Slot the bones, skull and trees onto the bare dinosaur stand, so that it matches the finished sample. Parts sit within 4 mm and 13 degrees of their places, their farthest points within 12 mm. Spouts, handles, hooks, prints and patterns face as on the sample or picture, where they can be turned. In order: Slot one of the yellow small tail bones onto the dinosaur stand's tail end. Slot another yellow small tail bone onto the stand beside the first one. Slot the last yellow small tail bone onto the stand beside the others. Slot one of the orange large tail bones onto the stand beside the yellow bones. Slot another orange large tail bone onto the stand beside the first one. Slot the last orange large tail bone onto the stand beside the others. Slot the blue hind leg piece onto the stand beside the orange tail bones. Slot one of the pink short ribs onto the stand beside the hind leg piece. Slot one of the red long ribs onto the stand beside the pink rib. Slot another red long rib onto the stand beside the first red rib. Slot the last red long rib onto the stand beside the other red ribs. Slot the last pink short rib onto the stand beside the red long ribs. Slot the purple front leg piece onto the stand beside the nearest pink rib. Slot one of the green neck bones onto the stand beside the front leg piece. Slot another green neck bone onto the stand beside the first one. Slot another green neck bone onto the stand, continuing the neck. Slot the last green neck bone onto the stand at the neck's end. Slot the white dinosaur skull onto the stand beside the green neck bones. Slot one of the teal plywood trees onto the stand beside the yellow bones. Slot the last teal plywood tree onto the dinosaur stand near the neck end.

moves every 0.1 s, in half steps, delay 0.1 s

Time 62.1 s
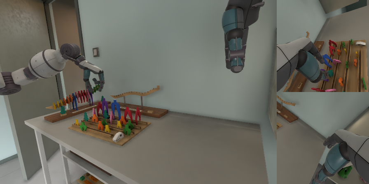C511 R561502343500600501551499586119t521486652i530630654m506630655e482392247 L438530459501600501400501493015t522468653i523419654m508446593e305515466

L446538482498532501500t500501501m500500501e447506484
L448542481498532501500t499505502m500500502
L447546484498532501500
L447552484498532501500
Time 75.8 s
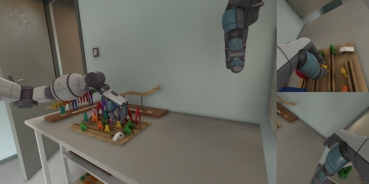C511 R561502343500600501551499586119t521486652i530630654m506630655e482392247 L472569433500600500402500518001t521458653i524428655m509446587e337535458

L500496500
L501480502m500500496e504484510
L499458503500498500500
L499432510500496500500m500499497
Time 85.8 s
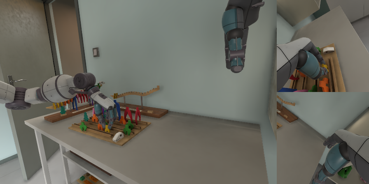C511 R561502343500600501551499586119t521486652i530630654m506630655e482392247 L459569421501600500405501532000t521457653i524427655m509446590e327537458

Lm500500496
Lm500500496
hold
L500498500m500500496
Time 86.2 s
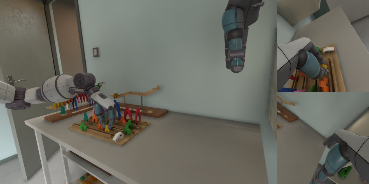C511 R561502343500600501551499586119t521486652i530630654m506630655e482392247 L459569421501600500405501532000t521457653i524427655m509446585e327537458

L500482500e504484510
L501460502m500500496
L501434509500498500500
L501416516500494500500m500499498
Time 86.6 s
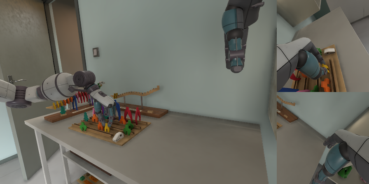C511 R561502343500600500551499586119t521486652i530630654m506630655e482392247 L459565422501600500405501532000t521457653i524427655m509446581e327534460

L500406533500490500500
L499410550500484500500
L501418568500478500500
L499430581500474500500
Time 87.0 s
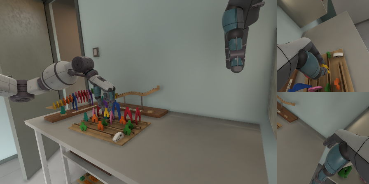C511 R561502343500600501551499586119t521486652i530630654m506630655e482392247 L459547428501600500403501525001t521457653i524427655m509445579e329526464

L499446591500470500500e486460516
L500456597500468500500
L498468601502466499500
L497476604502466499500
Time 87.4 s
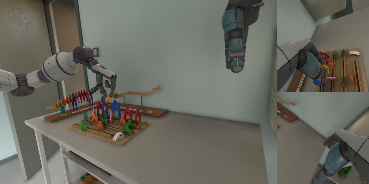C511 R561502343500600501551499586119t521486652i530630654m506630655e482392247 L459534447501600499400501504001t521457653i524427655m509445579e327517467

L498484605502466499500
L499490607502466499500
L499496607502464499500e495486503
L499500607502464499500e498486504
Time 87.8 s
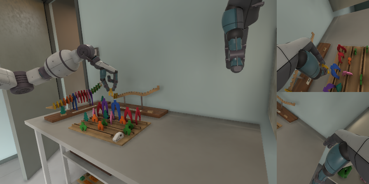C511 R561502343500600501551499586119t521486652i530630654m506630655e482392247 L459530470502600499402501479001t521457653i524427655m509445579e325514468

L499504607503464498500e502490503
L499508607503464498500e507494503
L499510607504464500500
L498514605504466500500
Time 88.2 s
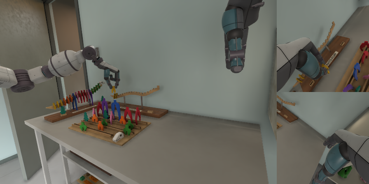C511 R561502343500600501551499586119t521486652i530630654m506630655e482392247 L459530493503600500411502454001t521457653i524427655m509445579e326512469

L498518605504466500500
L498520605502464499500
L500524604503464501500e531494500
L500528602504466500500e533492500
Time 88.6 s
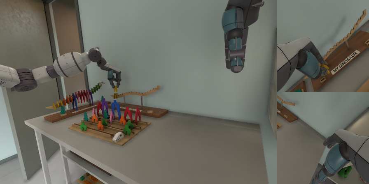C511 R561502343501600500551499586119t521486652i530630654m506630655e482392247 L459533516503600501426502432001t521457653i524427655m509445579e331511469

L500528597504468500500e535494499
L500530585504472500500
L500532559504480500500
L500530533504488500500
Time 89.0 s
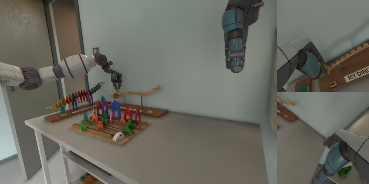C511 R561502343501600500551499586119t521486652i530630654m506630655e482392247 L459539537502600502444503417001t521457653i524427655m509445579e339509469

L500520514
Lt502491498m500499500
hold
hold
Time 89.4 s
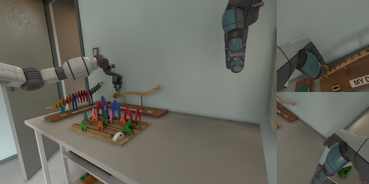C511 R561502343500600500551499586119t521486652i530630654m506630655e482392247 L459543541503600503449504414001t521457653i524427655m509445579e341510468

hold
hold
L502502499
hold
L502500499
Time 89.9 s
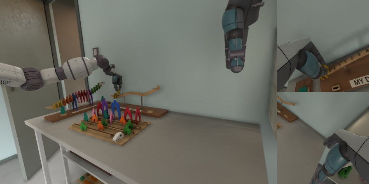C511 R561502343500600501551499586119t521486652i530630654m506630655e482392247 L459543541503600504449505414001t522457653i524427655m509444579e341511468

hold
hold
L501504497504500500500t502488496i501510497
L501508494508502497500t502485495i502513496
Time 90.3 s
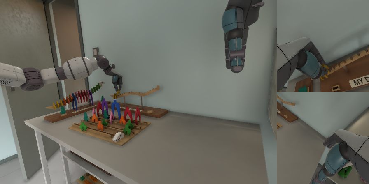C511 R561502343500600501551499586119t521486652i530630654m506630655e482392247 L459543541503600504449505414001t522457653i524427655m509444579e341511468

L500516496506502498500
L499520498i502514496
L500524500
L500526500
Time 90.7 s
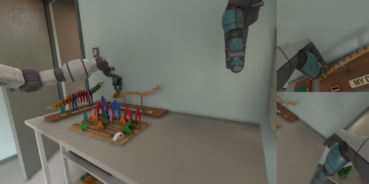C511 R561501343500600501551499586119t521486652i530630654m506630655e482392247 L459546540504600508448509415000t522456653i524427655m509444579e339513468

L500524500
L500522500
L500518500
L500514500
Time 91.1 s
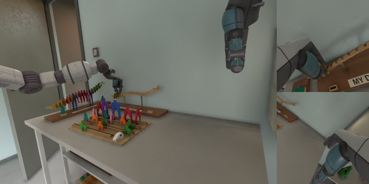C511 R561502343500600501551499586119t521486652i530630654m506630655e482392247 L460550540504600508448509415000t522456653i524427655m509444579e339515467

L500512500
hold
hold
L500508500t502490497i502511496
Lt501496499i501504499
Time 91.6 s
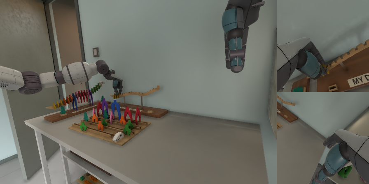C511 R561501342501600501551499586119t521486652i530630654m506630655e482392247 L460551540504600508448509415000t521456653i524427655m509444579e339516467

L500506500t500501500i500499500
hold
L500504500t500501500
L500498500i499499500
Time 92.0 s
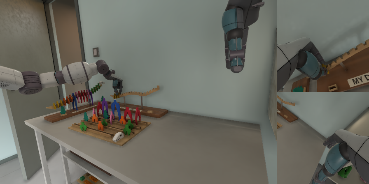C511 R561502343500600501551499586119t521486652i530630654m506630655e482392247 L460551540504600508448509415003t521458653i524425655m509444579e339516467

L500480500t500503500i499497500e498484504
L498462497500502500500t500507500i499493500m500501503
L493448478500512500500t500508500i499492499m500502505
L486454452498522501500t500505500i499495499m500501509
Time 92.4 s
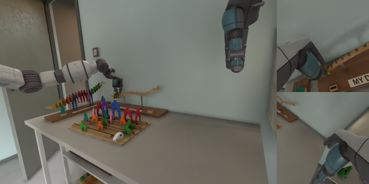C511 R561501343500600501551499586119t521486652i530630654m506630655e482391247 L459547540504600508447509415007t521461653i523422655m509444579e338513468

L479464433498530501500m500499506
L474476422497536502500m500500504e437500502
L472486416496538500500i500501500m500500503e436502500
L472488416496538500500m500500503e441500500
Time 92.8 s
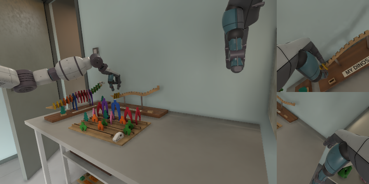C511 R561502343500600501551499586119t521486652i530630654m506630655e482392247 L455539527504600507431508428014t521466653i523417654m509445587e328513469

L473490413495538503500
L474492415495540503500m499500503
L474496415495540503500
L472498416495540503500
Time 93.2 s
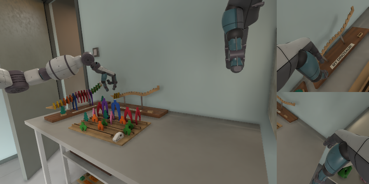C511 R561502343500600501551499586119t521486652i530630654m506630655e482392247 L449537509504600505414506450014t521466653i523418654m509445591e316513468

L473498413495540503500m500500501
L473502413497538502500e463500495
L474506415497538502500e465500494
L472508416495540503500e472502494
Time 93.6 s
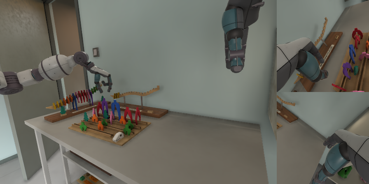C511 R561502343500600501551499586119t521486652i530630654m506630655e482392247 L443537490503600503403504476014t521466653i523418654m508446592e308514467

L474514415495540503500
L473522413498538504500
L475534412498538504500
L476546418498538504500
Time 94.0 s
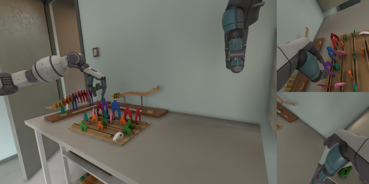C511 R561502343500600501551499586119t521486652i530630654m506630655e482392247 L437539472502600501400502504014t521466653i523418654m508446592e302515465

L480566439497528502500
L488580463497516502500e488530484
L494574483497508502500e491524486
L500552496
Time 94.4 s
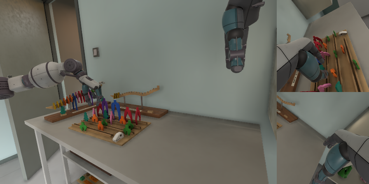C511 R561502343500600501551499586119t521486652i530630654m506630655e482392247 L433552459500600500403500524014t521466653i523418654m508446592e298521462

L500528500
hold
L500500500
hold
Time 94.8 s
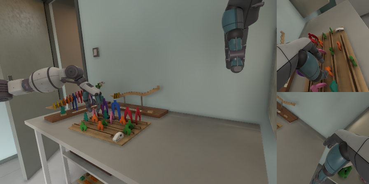C511 R561502343500600501551499586119t521486652i530630654m506630655e482392247 L433559458500600500403500526014t521466653i523418654m508446592e298524461

L500502500
L501508502502496499500
L499518503502494499500t501499500
L499526503t500495500i500503500
L498528501500498500500
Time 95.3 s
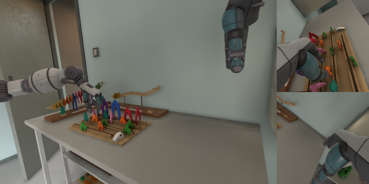C511 R561502343500600501551499586119t521486652i530630654m506630655e482391247 L433561459500600500403500523014t521466653i523418654m508446592e297525460

L500524500t500496500i500503500
L500518500t500496500i500504500
L500510500
Lt500496500i500504500
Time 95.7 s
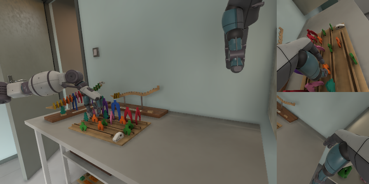C511 R561502343500600501551499586119t521486652i530630654m506630655e482392247 L433566459500600500403500522007t521461653i523421655m508446592e296527459

Lt500496500i500504500
Lt500496500i500504500
Lt500500499i500501500
Lt501497499i501503499m500500499
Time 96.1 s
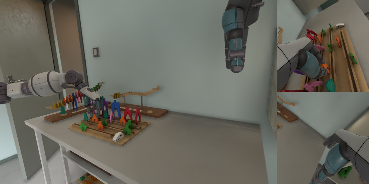C511 R561502343500600501551499586119t521486652i530630654m506630655e482391247 L433567459500600500403500522002t521457653i524424655m508446593e296527459

Lt501493498i501507498m500500496
Lt501491498i501508498
Lm500500496
L500496500t500491498i501509498m500500496
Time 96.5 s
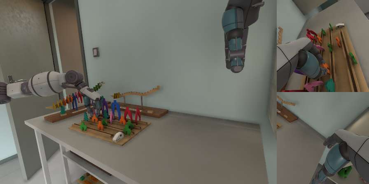C511 R561502343500600501551499586119t521486652i530630654m506630655e482391247 L433567459500600500403500522000t522456653i524426655m508446589e296527459

L500480500m500500496
L501458502m500500496
L504430507500496500500
L506410513500494500500t502491497m500500496e511460521
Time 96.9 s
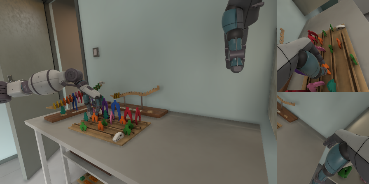C511 R561502343500600501551499586119t521486652i530630654m506630655e482392247 L433562459500600500403500522000t521456653i524426655m508445585e297525460

L511398524500488500500e518452524
L516400540500482500500m500500496e524456523
L524410556500474500500e530460521
L528424570500468500500t501492498m500499498e532464520
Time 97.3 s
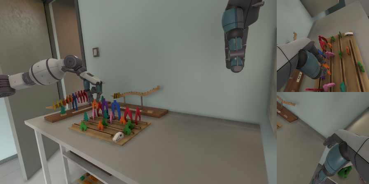C511 R561501343501600501551499586119t521486652i530630654m506630655e482391247 L435542464501600500401501514000t521456653i524426655m509445581e300517464

L530442581500464500500e532470517
L532456584501462497500e535476514
L532472584502462499500
L532482584502462499500
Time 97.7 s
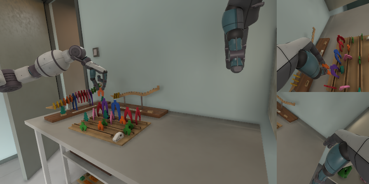C511 R561502343500600500551499586119t521486652i530630654m506630655e482392247 L441528480501600499401501488001t521456653i524426655m509444579e308510468

L532492584503460498500
L532498584503460498500
L532506584503462498500
L532510584504462500500e544492505
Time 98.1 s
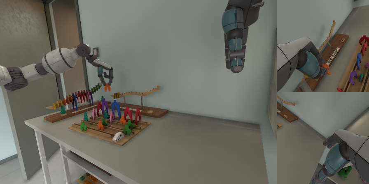C511 R561502343501600500551499586119t521486652i530630654m506630655e482391247 L449525498502600500408501460001t521456653i524426655m509444579e317508470

L532516584504460500500e548490505
L532520584504460500500e550498501
L532526584503462498500e555498501
L532530584504462500500
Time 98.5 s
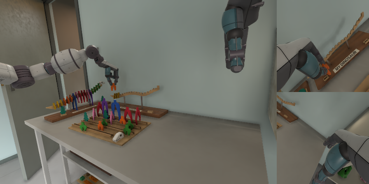C511 R561501343501600500551499586119t521486652i530630654m506630655e482391247 L456528516502600501423502436001t521456653i524426655m509444579e328506471

L530534581504462500500
L529538572504466500500
L520540551504476500500
L512536530504486500500
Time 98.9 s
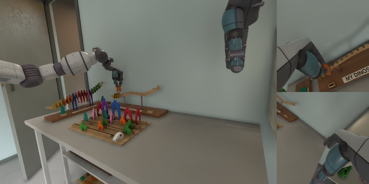C511 R561502343501600500551499586119t521486652i530630654m506630655e482392247 L462534533502600501443502418001t521456653i524426655m509444579e341506470

L503524512
hold
hold
hold
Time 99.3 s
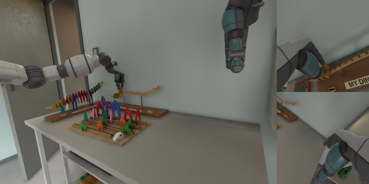C511 R561502343500600500551499586119t521486652i530630654m506630655e482392247 L464539537502600503449504414001t521456653i524426655m509444579e344507469

L502504496504502500500t502490497i502511496
L501508494506504498500t502486496i502514495
L500518496t502485495
L499526498t502484495i502515495
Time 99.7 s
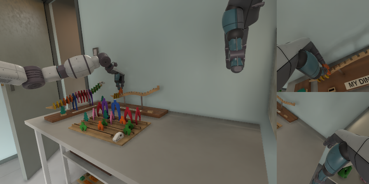C511 R561502343500600501551499586119t521486652i530630654m506630655e482392247 L464540537503600506447506415000t521456653i524427655m509444579e343509469

L502532499
L502532499e499508498
L500530500
L498528501
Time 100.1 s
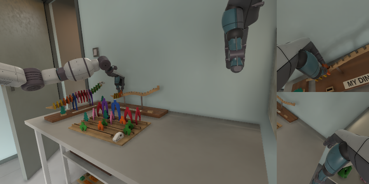C511 R561502343500600501551499586119t521486652i530630654m506630655e482392247 L464546536503600506447507415000t521456653i524427655m509444579e342511468

L498526501
L501520502
L501514502
hold
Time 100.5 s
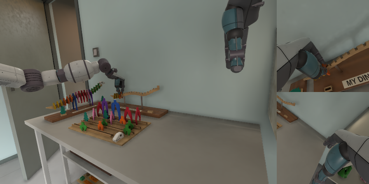C511 R561501342501600501551499586119t521486652i530630654m506630655e482392247 L464549537503600506447507415000t521456653i524427655m509444579e342512468

hold
hold
L500512500t501492498i501508498
L500510500t501500500i500500501
L501508502t500501500i500499500
